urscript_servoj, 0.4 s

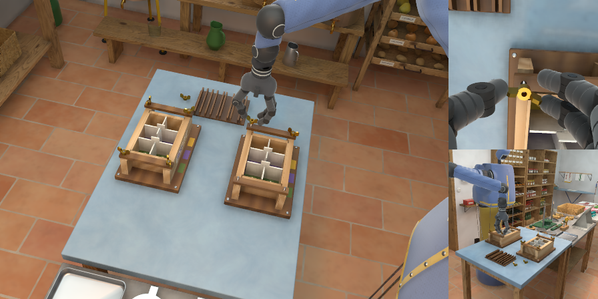R joints 107 55 -118 108 -74 5 -53, 712 -391 125, 0 0 -100, -97 -25 0, 32, tips 0 -28 177, 15 24 178, -15 30 178. Torso joints 775. Base. Camera 413 602 1108, 24 -62 -75, -89 -45 9
servoj([1.8599, 0.9541, -2.0570, 1.8871, -1.2832, 0.0790, -0.9180])
rq_move(201)
set_thumb([0.000, -0.028, 0.177])
set_index([0.015, 0.024, 0.178])
set_middle([-0.015, 0.030, 0.178])
set_torso([0.775])
set_base([0.000, 0.000, 0.0000])

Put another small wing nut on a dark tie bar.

servoj([1.8502, 0.9529, -2.0581, 1.8831, -1.2760, 0.0724, -0.9202])
rq_move(203)
set_thumb([0.000, -0.026, 0.176])
set_index([0.015, 0.026, 0.178])
set_middle([-0.015, 0.026, 0.177])
set_base([0.000, 0.000, 0.0002])
